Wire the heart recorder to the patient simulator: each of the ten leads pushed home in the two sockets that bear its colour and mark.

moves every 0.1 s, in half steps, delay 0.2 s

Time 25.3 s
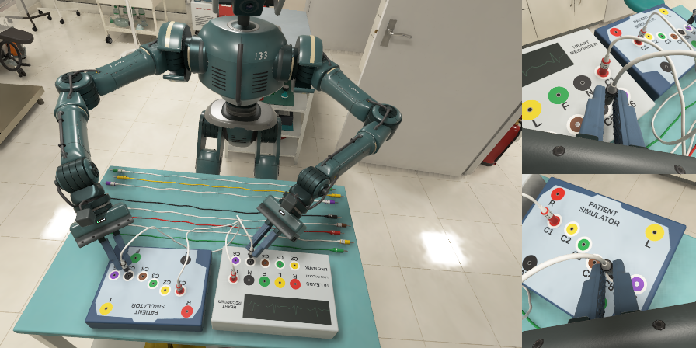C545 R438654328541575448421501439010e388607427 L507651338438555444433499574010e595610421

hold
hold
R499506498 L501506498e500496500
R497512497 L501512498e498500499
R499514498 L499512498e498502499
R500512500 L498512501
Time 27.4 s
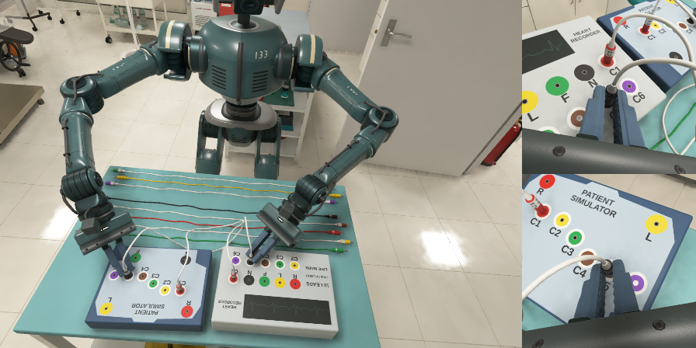C545 R438661328541575448421500438010e389611426 L507657338438555444433500574010e593613420

R499528502509500502500 L502530499507500496500
R499516502506500500500 L502516499505500496500
R499506502504498501500 L502506499504500499500
R498498501500498500500 L500498500502500499500
R498496501 L500496500
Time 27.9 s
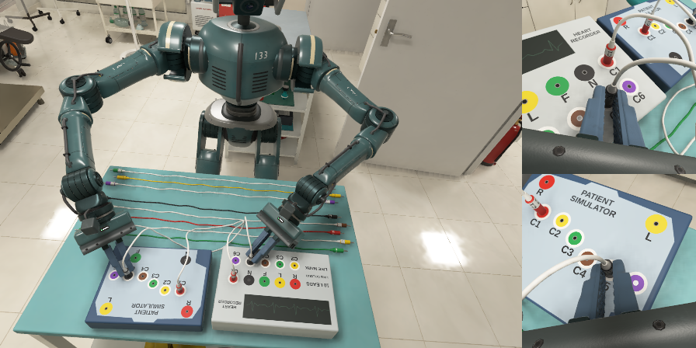C545 R438661328541575448421500439010e389610426 L507657338438555444433500574010e594613420

L500496500500500500500
hold
hold
R501496502500502500510 L500496500498500501510
R501496502500502500508 L500496500498500501508
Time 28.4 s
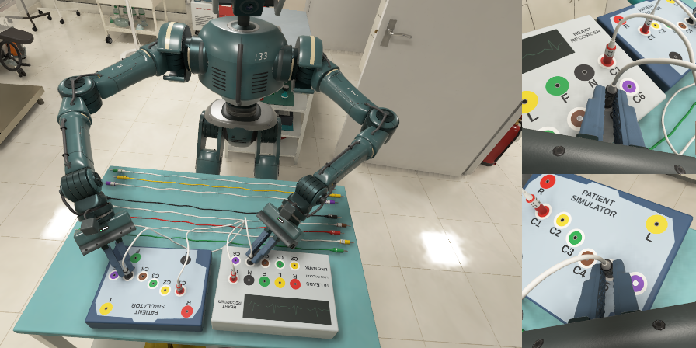C545 R438661328541575448422500438011e388610426 L507657338438555445433499574010e594613421

R498496501
hold
R497492503 L506496505
R491480513 L517486514
R480458529503498503500 L534466529503500495500e534470521
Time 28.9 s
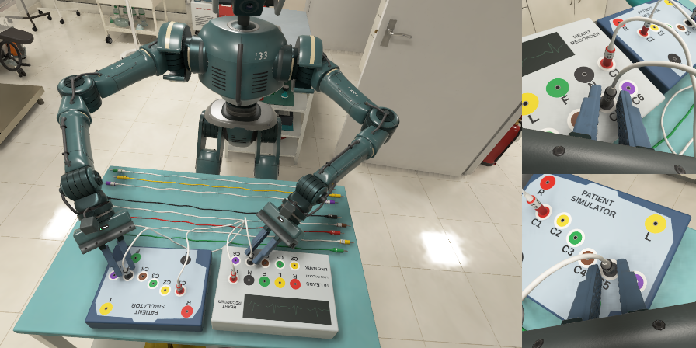C545 R438661328541575448421500439019e388610426 L507657338438555444433500574018e594613421

R466432548505494509500 L552446547505504488500
R459428565511488522500 L562438559511510474500
R457444578520480538500 L564450566518514455500
R458466582525476547507e488448516 L565464568521518446507
R457482586527476548500e493452512 L567478570522520441500
